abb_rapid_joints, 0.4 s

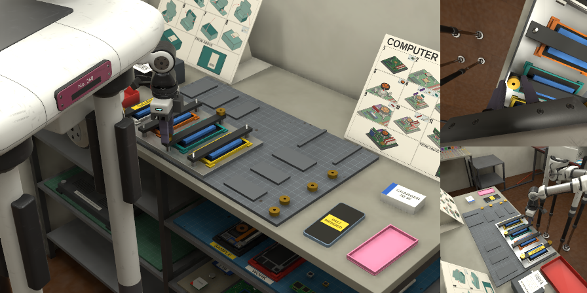R joints -74 110 100 137 83 69 -167, 566 43 922, 0 0 -100, 95 30 0, 32. Torso joints 672. Base. Camera -774 -891 1929, 73 42 -54, 49 -87 -2
MoveAbsJ [-74.1,109.9,99.7,137.0,82.7,69.1,-167.4], vmax, fine, tool0;
g_MoveTo 32.2;
Set_torso [672.3];
Set_base [0.0,0.0,0.0];

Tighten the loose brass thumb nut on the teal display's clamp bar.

MoveAbsJ [-74.0,109.9,99.7,137.1,82.7,69.1,-168.0], vmax, fine, tool0;
g_MoveTo 13.2;
Set_base [0.2,0.0,0.0];
